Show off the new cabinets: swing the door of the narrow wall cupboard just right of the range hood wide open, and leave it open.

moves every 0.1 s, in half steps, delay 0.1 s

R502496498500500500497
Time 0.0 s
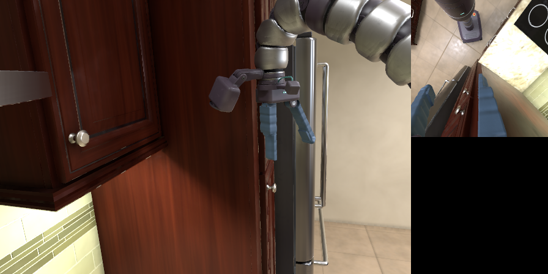C512 R541558428500600501409500459116e574483381

R491492485500502504500
R474482466501504510493
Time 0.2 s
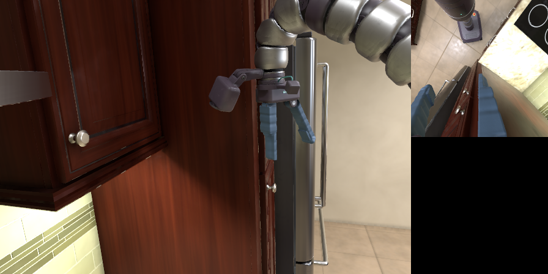C512 R541557428499600501409500459113e574483381

R456470443501508518500
R442462429501512524495
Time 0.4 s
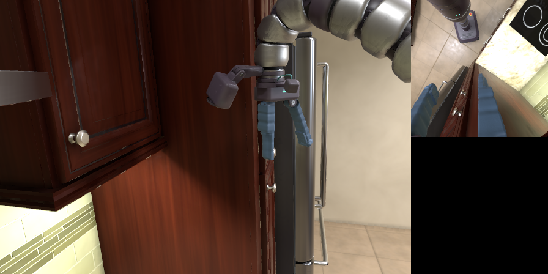C512 R537556423495600501408496461109e575482378

R435458420502512528500
R431458420502512532494
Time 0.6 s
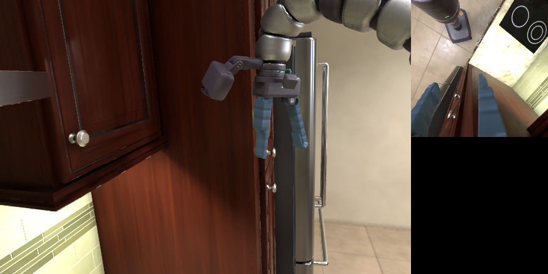C512 R530552415485599502407487465104e578479372

R429456422502514532500
R427458422502516534494
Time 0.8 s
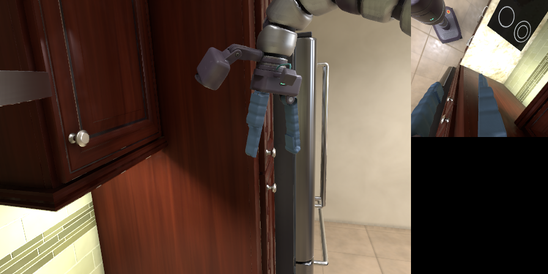C512 R522547407474597504408477470098e581476364

R427456424502514534500
R427458428500514534494
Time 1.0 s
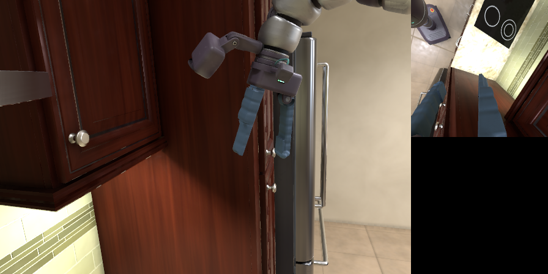C512 R514543398463593507409466475092e584475355

R426458432502516538500
R428460436502516538494
